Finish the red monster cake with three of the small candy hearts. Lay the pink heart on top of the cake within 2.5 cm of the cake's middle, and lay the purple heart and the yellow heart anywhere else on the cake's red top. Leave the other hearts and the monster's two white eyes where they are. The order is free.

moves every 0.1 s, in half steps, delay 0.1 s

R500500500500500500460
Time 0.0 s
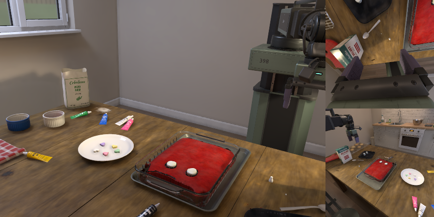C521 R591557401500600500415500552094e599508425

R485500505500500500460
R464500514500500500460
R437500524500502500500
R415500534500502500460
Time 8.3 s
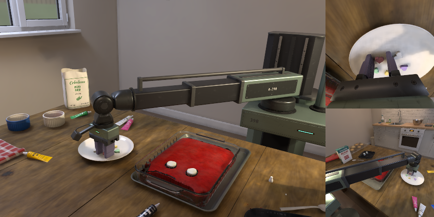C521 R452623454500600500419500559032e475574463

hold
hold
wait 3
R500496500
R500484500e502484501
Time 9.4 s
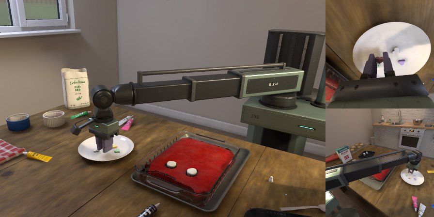C521 R452617454500600500419500559019e475568463

R500456500e502458501
R500472500e502472501
hold
hold
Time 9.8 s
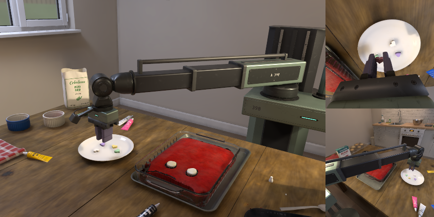C521 R452608454500600500419500559019e475559463

R524502495
R551500488
R578500481
R595500477
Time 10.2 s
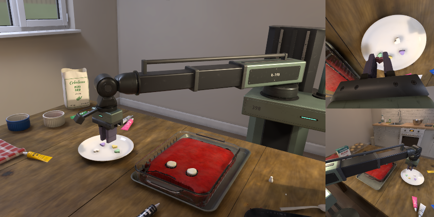C521 R457608453500600500419500559019e480559463

R603500475
R603500475
R603500475
R603500475
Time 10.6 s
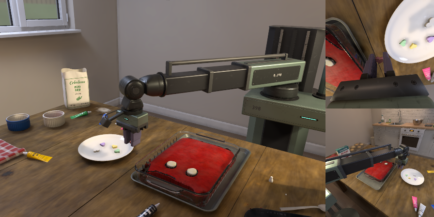C521 R479608448500600500419499559019e502559459

R605500476
R605500476
R603500475
R601500474
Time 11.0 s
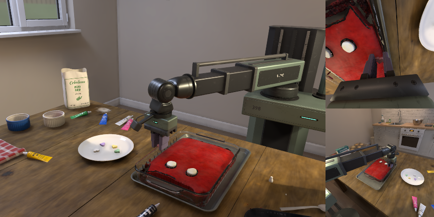C521 R503608443500600500419499559019e524559456

R588500477
R570500483
R547500488498500499500
R527500493
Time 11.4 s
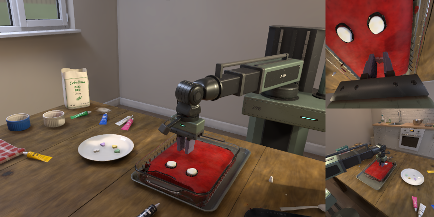C521 R522608438500600500419500559019e542559454

R514500496
R505500499
hold
hold
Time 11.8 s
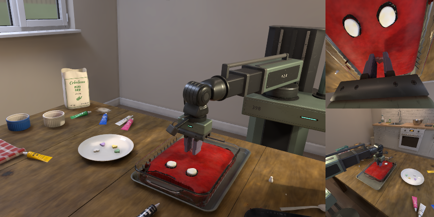C521 R526608437500600500419500559019e545559454

R500504500
R500516500e500516500
R500526500e500526500
R500526500e500526500
R500514500e500514500
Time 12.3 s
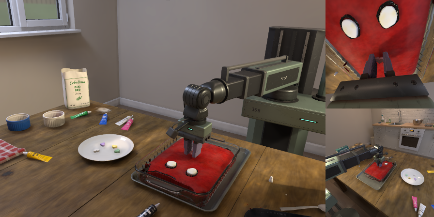C521 R526611437500600500419500559019e545562453

hold
hold
R500500500500500500514
hold
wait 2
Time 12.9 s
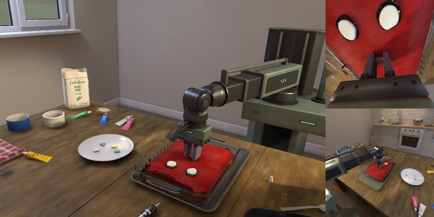C521 R526613437500600500419500559019e545564453

hold
hold
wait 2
R500498500
R500488500e500488500
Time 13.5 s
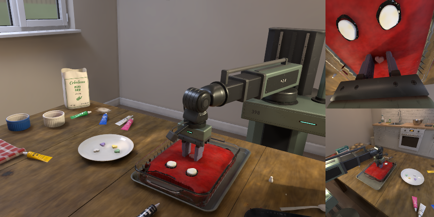C521 R526613437500600500419500559033e545564453

R500476500e500476500
R500472500e500472500
R500482500e500482500
hold
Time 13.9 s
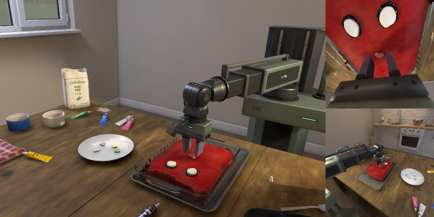C521 R526608437500600500419500559033e545560453

hold
hold
hold
R482500508500494500500
R459500518500484500500
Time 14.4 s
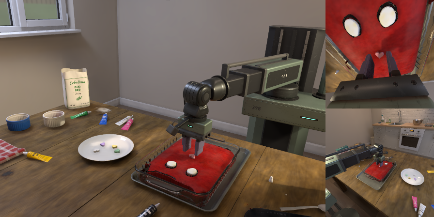C521 R526608437500600500419500559033e545559453

R439500529500476500500
R424500534500470500500
R419500536500466500500
R418500537502466501500
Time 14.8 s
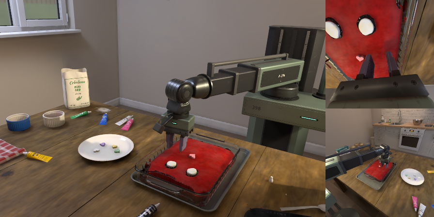C521 R511608444501600499409501541033e534559458

R417500539502468501500
R418500537499468502500
R418500537499466502500
R419500538502466501500
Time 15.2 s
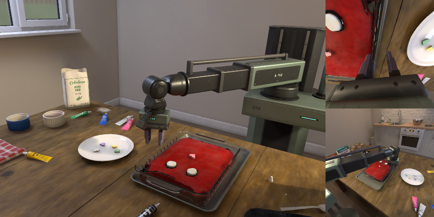C521 R493608452500600499401500517033e517559463

R417500539502468501500
R418500537499468502500
R418500537499466502500
R420500537502468501500
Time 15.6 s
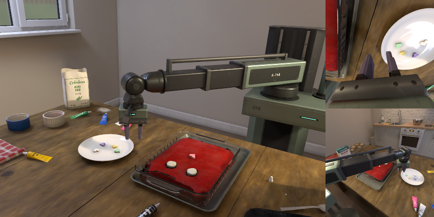C521 R474608460500600499400500490033e499559470

R431500531502474501500
R445500526500478500500
R464500518500484500500
R478500510501492503500
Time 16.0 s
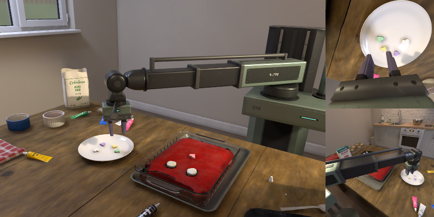C521 R460608467501600500404501471033e484559475

R488500505501496503500
R496500502500498500500
R500500500
hold
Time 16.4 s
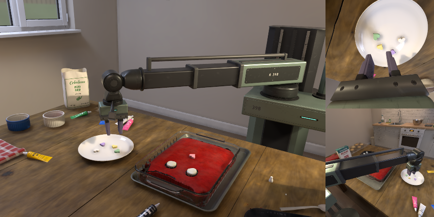C521 R458608468500600500405500468033e482559476

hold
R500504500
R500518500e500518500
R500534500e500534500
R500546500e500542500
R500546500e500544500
